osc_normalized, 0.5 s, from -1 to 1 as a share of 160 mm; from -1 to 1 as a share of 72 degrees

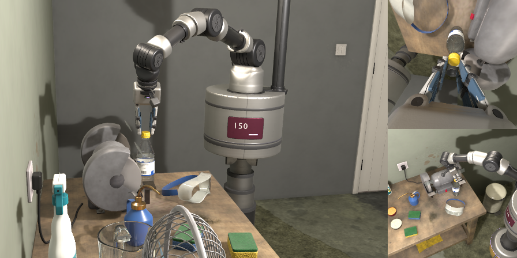R 490 -357 225, -34 -8 -94, 22 -98 0, 28. Camera 2043 -126 622, -97 -4 -25, -5 100 3

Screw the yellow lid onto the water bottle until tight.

[-0.003, 0.005, 0.000, 0.001, 0.000, -0.053, 0.68]
